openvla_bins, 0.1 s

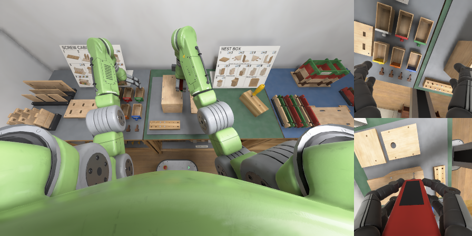R 28 -185 668, 1 41 91, -15 90 -40, 34, tips 19 -24 146, 18 26 145, -18 27 146, -18 -23 145. L -312 -176 711, 0 42 91, 96 -24 11, 126, tips 19 89 137, 18 -89 137, -18 -89 137, -18 89 137. Base. Head 0 65. Camera 794, 0 -42 -91

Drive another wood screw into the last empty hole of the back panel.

128 128 128 128 128 128 39 128 128 128 128 128 128 128 128 128 128 128 128 128 128 128 128 128 128 255 128 128 128 128 128 128 128 128 128 128 128 128 128 128 128 128 128
